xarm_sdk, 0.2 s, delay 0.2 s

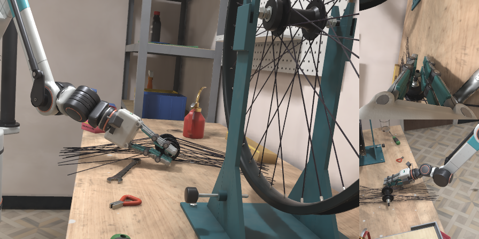R 783 117 38, 82 40 -41, -32 -27 -91, 16. Camera 1303 -672 275, -52 84 -15, 84 54 10
arm.set_servo_cartesian([783.5, 116.6, 38.2, -114.3, -5.2, -61.4])
arm.set_gripper_position(113)

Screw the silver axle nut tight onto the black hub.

arm.set_servo_cartesian([785.0, 119.1, 39.8, -130.8, -8.1, -59.1])
arm.set_gripper_position(0)
